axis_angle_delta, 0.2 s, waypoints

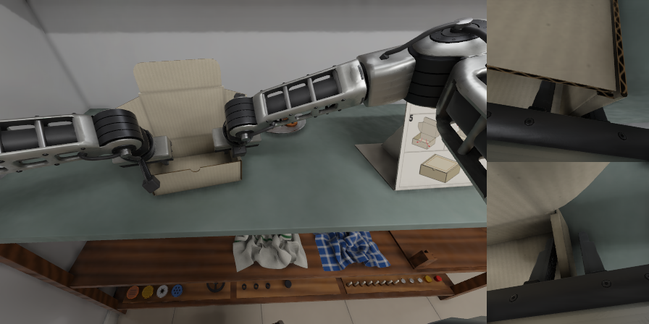R 552 -90 27, 60 0 -80, 0 -100 0, 30. L 543 119 27, 58 0 -82, 0 100 0, 30. Base. Camera 122 -19 365, 72 -17 -67, -23 -97 0

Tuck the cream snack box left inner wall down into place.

right position: 0.0 0.1 1.4; rotation: 0.49 -0.84 0.23 0.3
left position: 0.6 0.1 1.3; rotation: -0.05 -0.96 0.27 0.2
base: 0.0 0.0 0.0
